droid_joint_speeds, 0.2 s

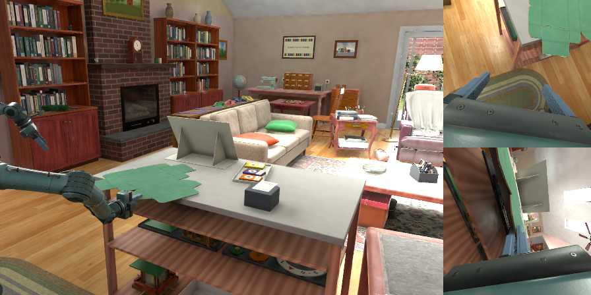R joints 77 54 -122 87 -54 -49 59, 630 -332 4, 99 10 -4, 4 1 100, 2. L joints 129 49 -124 104 103 -52 21, 540 196 189, 45 -25 -85, -49 -87 0, 110. Torso joints 295. Base. Camera -374 -1344 608, 83 49 -26, 51 -86 2

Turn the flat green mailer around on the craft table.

[0.01, 0.01, -0.01, -0.29, -0.53, 0.28, 0.50, 1.00, 0.00, 0.00, 0.00, 0.00, 0.00, 0.00, 0.00, 0.00, 0.000, 0.000, 0.000, 0.00]
